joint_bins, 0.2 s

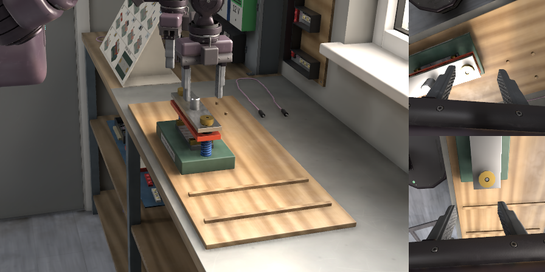R joints 121 21 -119 105 -67 23 -101, 460 -73 209, 0 0 -100, 100 3 0, 61. L joints 121 39 -120 110 -73 19 132, 459 177 209, 0 0 -100, 43 90 0, 63. Torso joints 765. Base. Camera 60 -1318 698, 28 87 -41, 95 -30 3

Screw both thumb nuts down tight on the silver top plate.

136 146 127 147 125 126 128 185 142 144 119 143 126 130 124 186 129 128 128 128
